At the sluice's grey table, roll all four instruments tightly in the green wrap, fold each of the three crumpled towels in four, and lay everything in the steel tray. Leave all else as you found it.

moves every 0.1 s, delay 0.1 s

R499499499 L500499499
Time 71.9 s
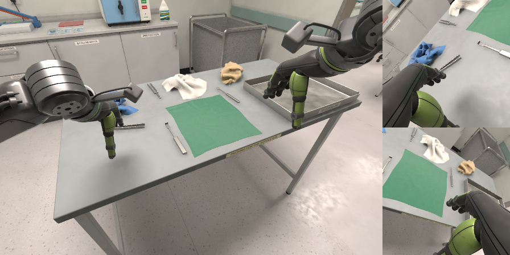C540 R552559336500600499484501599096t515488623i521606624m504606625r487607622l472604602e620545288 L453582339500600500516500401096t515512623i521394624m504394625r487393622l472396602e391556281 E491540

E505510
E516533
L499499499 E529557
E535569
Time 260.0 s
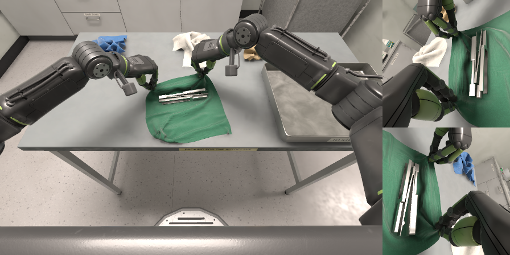C558 R512612374500597526404493526000t514542625i525549625m507553626r490543556l478542551e591573306 L468615364500598520427514433000t514462625i525452625m506451626r490457556l478458551e394580287 E500558

R503497488505500500500 L502497491505500500500
R503498488505500500500 L502498492504500500500
R502498491e508499496 L502498494503500500500
R501498494502500500500e505498498 L501499496502500500500
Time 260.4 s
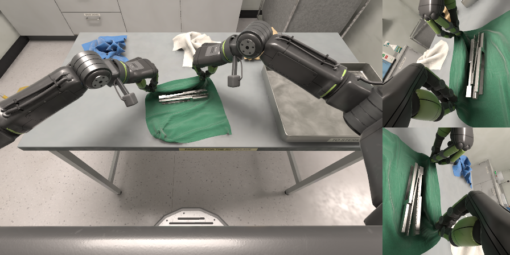C558 R513611369500594534404491526000t514542625i525549625m507553626r490543556l478542551e596574302 L469614360500596529427520435000t514462625i525452625m506451626r489457556l478458551e392582284 E500558

Re502499499 L500499497
hold
hold
hold
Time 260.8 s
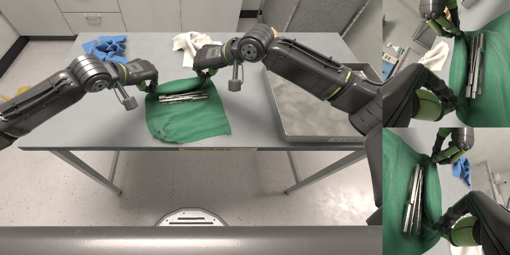C558 R513610368500593536404491526000t514542625i525549625m507553626r490543556l478542551e597573302 L469614359501595531427521435000t514462625i525452625m506451626r489457556l478458551e392582283 E500558

R501499498 L501499498501500500500
R501500496501500500500 L501499497502500500500
R502501493503500500500 L501500494503500501500
R502502491504500500500 L502500492503500500500
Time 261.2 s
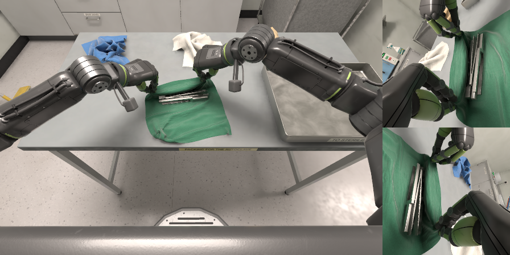C558 R513611367500593536404490526000t514542625i525549625m507553626r490543556l478542551e598574301 L469614359501595532427522435000t514462625i525452625m506451626r489457556l478458551e391582283 E500558

R503503489504500500500 L502501490504500500500
R504504488504500500500 L502501490505500500500
R504505488505500500500 L501502490505500500500
R504505488505500500500 L501503489505500500500
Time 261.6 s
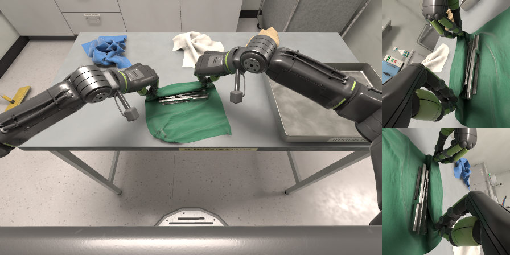C558 R514612363500591542404489525000t514542625i525549625m507553626r490543556l478542551e601576298 L470615355500593537427526437000t514462625i525452625m506451626r489457556l478458551e390584280 E500558

R503506488505500500500 L502504489505500500500
R503506489505500500500 L502504490505500500500
R503507489505500500500 L502505490505500500500
R503508490505500500500 L501506491505500500500
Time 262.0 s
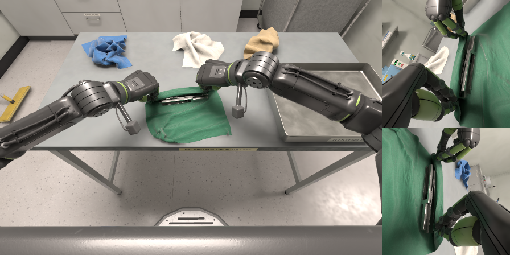C558 R516615359500587549404487524000t514542625i525549625m507553626r490543556l478542551e605579294 L471616352500590544427531439000t514462625i525452625m506451626r489457556l478458551e389587275 E500558

R503507491505500500500 L501505492505500500500
R502506492504500500500 L501505492504500500500
R502506493504500500500 L501504493503500501500
R502505495503500500500 L501503495503500500500
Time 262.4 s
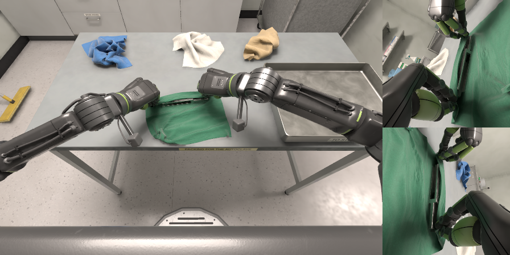C558 R517618355500584555404485523000t514542625i525549625m507553626r490543556l478542551e607583290 L471619349501586550427535441000t514462625i525452625m506451626r489457556l478458551e388590271 E500558

R501503496 L501502497502500500500
R501502497501500499500 L501502498
R501502498
hold
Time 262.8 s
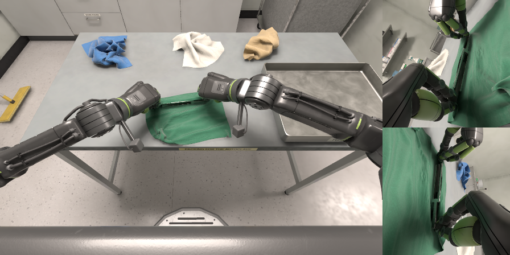C558 R517619354500582558404484523000t514542625i525549625m507553626r490543556l478542551e608584288 L471620348500585553427536442000t514462625i525452625m506451626r489457556l478458551e388592269 E500558

hold
R502500499 L499499498t504468486i494514494
R503499499t503519492i497495498m499492495r500499502l500499501 L498498497t503479491i497506497m499506495r500501502l500501501
R504499499t501497498i499509500m499507498r500499503l501499503 L497498497t501500497i499490501m500490499r500502505l501501502
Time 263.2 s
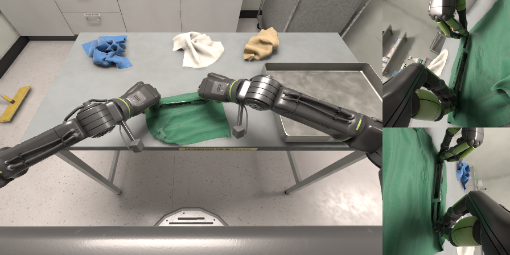C558 R517619354500582558404484523000t514542625i525549625m507553626r490543556l478542551e608584288 L471620347500585553427536442000t515462625i525452625m506451626r489457556l478458551e388592269 E500558

R504499498t501482499i499520500m499517499r500498508l501498507 L498498497t500514499i500479501m500481500r501504507l501502507
R504498498t501478500i499521499m499518500r500499505l500499505 L498498497t500519500i499478500m501478500r500502507
R504497498t500481501i499517499m500513501l500499503 L498497497i499484499
R504496499t500492501i499506500m500504501r500500502l500500502 L498497497t500507500i499494499m500494500r500499503l500501502
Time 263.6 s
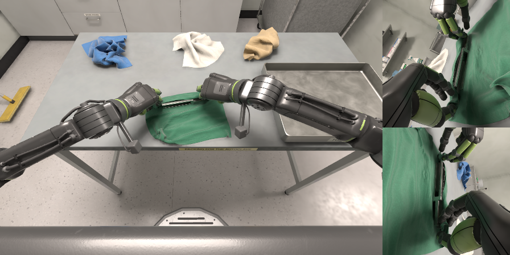C558 R519619354501582557404485523022t515529624i524566625m506567625r490541562l479539556e609584287 L470620346500585553427536442021t515471624i525435626m506435625r490460563l479460557e387591268 E500558

R503497499t500499500 L498498497i500499500r500500502l500500501
Rr500500502 Ll500500501
Rr500500502l500500502
hold
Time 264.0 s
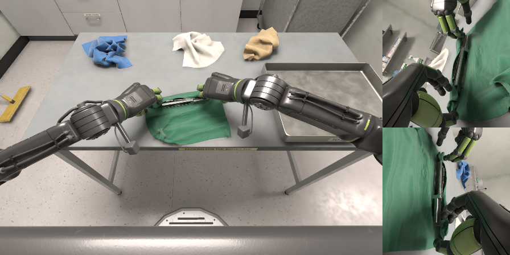C558 R520619353500582557404485523035t515522624i523572625m506572626r490541564l478539558e610583287 L469619346500585553427536442035t515478624i524428625m506428625r490460566l478461559e386590267 E500558

Rr500499501
R500498499l501500500
R501497498499500500500 L500497498
R502496498498500500500 L500496497498500500500
R502494498495500500500 L499494496495500500500e497490506
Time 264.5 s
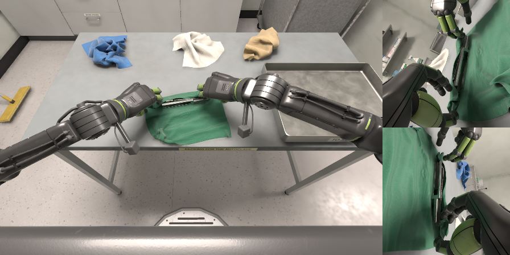C558 R520618353501582557404485523034t515522624i523572625m506571626r490540566l479539559e611583287 L469619345500585552427536442034t515478624i524429625m506428625r490460566l478461559e386590267 E500558

R503492497493500501500 L498492496493500500500e496486508
R504490495492500501500 L497490495492500500500
R505489494490499500500 L497489493491501500500
R505489494489498499500 L497489493490503501500
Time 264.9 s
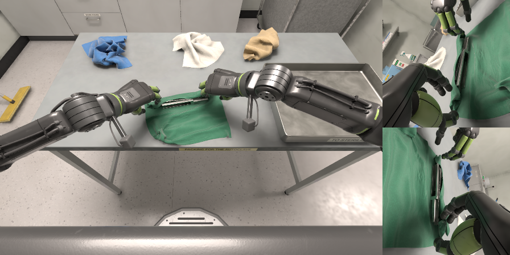C558 R521615351500588547404487524034t515522624i523572625m506571626r490540566l479539559e611579288 L468616343500590543427529438034t515478624i524429625m506428625r490460566l478461559e385585270 E500558

R505490493489498499500 L497490493489504501500
R506492491489496499500 L496491493489507502500
R506493490488494499500 L496492492489510502500
R506493489488493499500 L496493492489511502500
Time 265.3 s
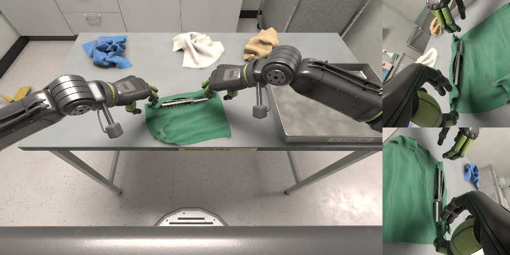C558 R524612348500595532403493521034t515522624i523572625m506571626r490540566l479539559e612573290 L467613340501596528421518441034t515478624i524429625m506428625r490460566l478461559e383578273 E500558

R506493488488493499500 L496493493490512502500
R506494488488493499500 L497493492490512502500
R506494489488493499500 L498493492489512502500
R505494490489494499500e497493506 L498494493490511502500
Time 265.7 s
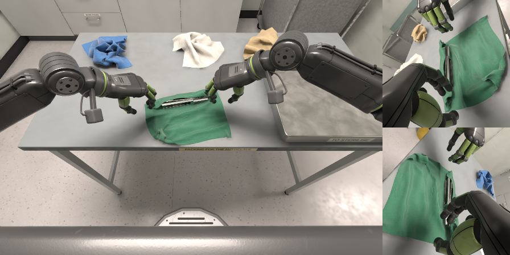C558 R527610342499599514401497511034t515522624i523572625m506571626r490540566l479539559e612570292 L465610336501599512411507454034t515478624i524429625m506428625r490460566l478461559e382573276 E500558

R504495491490494499500 L498495494492509501500
R504497493493496499500 L499496495495506501500
R503498495496498499500 L499497496497504501500
L500498497498502500500
